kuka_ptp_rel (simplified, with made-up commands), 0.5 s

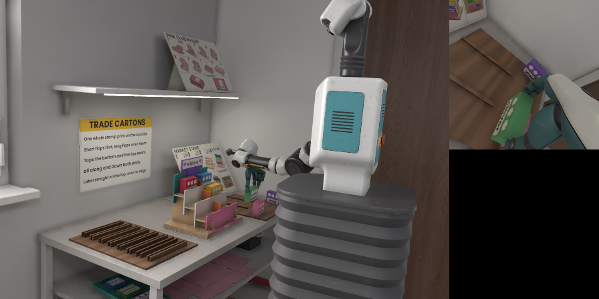R joints 32 29 54 -12 -82 80, 468 -602 124, 0 0 -100, -6 -100 1, 79, tips 15 0 125, 24 94 126, 7 94 125, -10 42 56, -22 42 51. Torso joints 451. Base. Camera -170 1167 575, 40 -90 -15, -91 -42 6

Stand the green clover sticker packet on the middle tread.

PTP_REL {A1 -0.29, A2 0.17, A3 5.31, A4 0.32, A5 -4.94, A6 -1.02}
GRIP(64.8)
